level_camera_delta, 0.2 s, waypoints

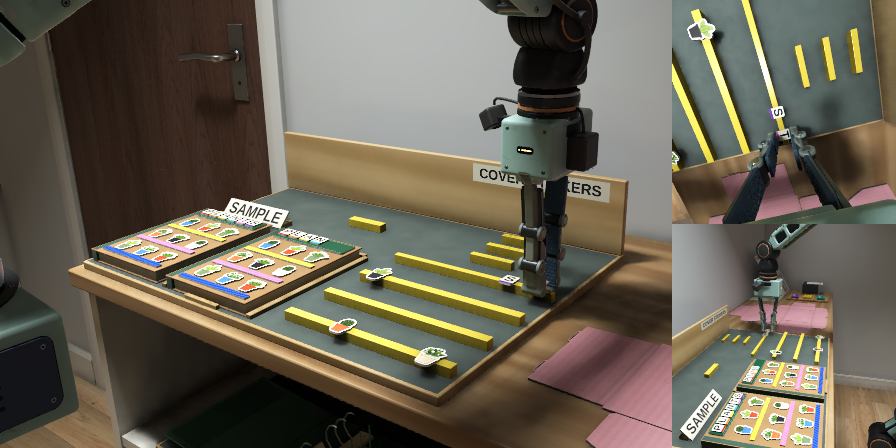R 212 355 815, -1 100 0, 66 1 75, 21. Camera 400, -2 33 94, 100 6 0

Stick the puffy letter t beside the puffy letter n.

R492487506500500500497
